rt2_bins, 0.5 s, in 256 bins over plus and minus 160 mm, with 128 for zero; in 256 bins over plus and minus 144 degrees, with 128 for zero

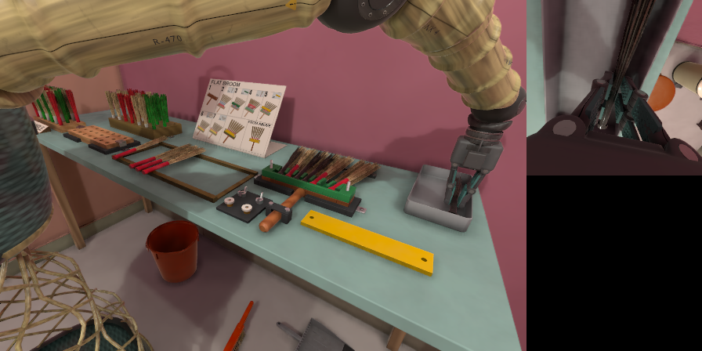R 902 -676 40, -1 0 -100, 11 -99 0, 16. Base. Camera 175 -690 355, 65 62 -45, 70 -72 2

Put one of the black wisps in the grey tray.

0 128 128 119 128 128 128 226 128 128 128
